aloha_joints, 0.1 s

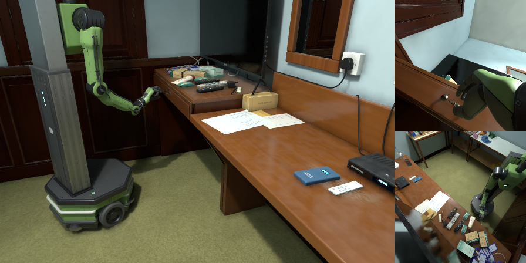R joints -6 -6 63 56 -6, 500 -117 718, 97 -5 -26, 26 -1 97, 22, tips 15 29 124, 23 66 125, 6 65 125, -10 40 66. Torso joints 643. Base. Camera -627 -1568 1226, 66 64 -39, 70 -72 0
[-0.105, -0.098, 1.095, 0.971, -0.106, 0.23, 0.015, 0.029, 0.124, 0.023, 0.066, 0.125, 0.006, 0.065, 0.125, -0.010, 0.040, 0.066, 0.643, 0.000, 0.000, 0.000]

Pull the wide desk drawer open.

[-0.034, -0.081, 1.004, 0.989, -0.088, 0.19, 0.015, 0.030, 0.124, 0.023, 0.065, 0.125, 0.006, 0.065, 0.125, -0.010, 0.040, 0.066, 0.643, 0.000, 0.000, 0.000]
